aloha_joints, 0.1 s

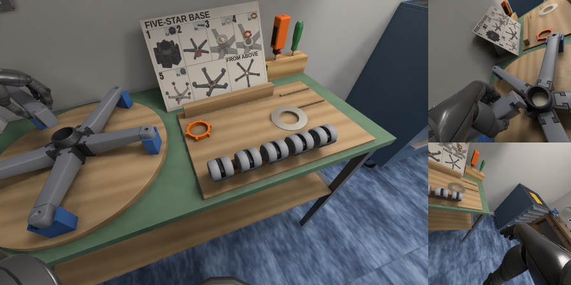R joints 127 88 -61 127 -79 105 -139, 326 -359 256, 1 0 -100, 100 0 1, 96, tips 15 -12 123, 21 106 124, 4 106 125, -13 107 122, -28 104 102. L joints 148 102 -101 79 95 -93 -35, 350 648 146, 0 2 -100, -97 25 1, 33, tips 15 -22 124, 20 -71 125, 4 -70 125, -12 -69 122, -27 -67 110. Torso joints 171. Base. Head 22 39. Camera 160 33 429, 60 29 -75, 36 -93 -7
[2.579, 1.772, -1.758, 1.372, 1.655, -1.623, -0.614, 0.35, 0.015, -0.022, 0.124, 0.020, -0.071, 0.125, 0.004, -0.070, 0.125, -0.012, -0.069, 0.122, -0.027, -0.067, 0.110, 2.215, 1.531, -1.061, 2.217, -1.379, 1.832, -2.431, 1.00, 0.015, -0.012, 0.123, 0.021, 0.106, 0.124, 0.004, 0.106, 0.125, -0.013, 0.107, 0.122, -0.028, 0.104, 0.102, 0.171, 0.000, 0.000, 0.000, 0.380, 0.676]

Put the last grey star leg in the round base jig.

[2.561, 1.798, -1.774, 1.404, 1.652, -1.590, -0.638, 0.20, 0.014, -0.050, 0.115, 0.020, -0.056, 0.121, 0.004, -0.061, 0.122, -0.012, -0.065, 0.121, -0.027, -0.065, 0.109, 2.215, 1.531, -1.061, 2.217, -1.379, 1.831, -2.431, 1.00, 0.015, -0.012, 0.123, 0.021, 0.106, 0.124, 0.004, 0.106, 0.125, -0.013, 0.107, 0.122, -0.028, 0.104, 0.102, 0.171, 0.000, 0.000, 0.000, 0.379, 0.675]
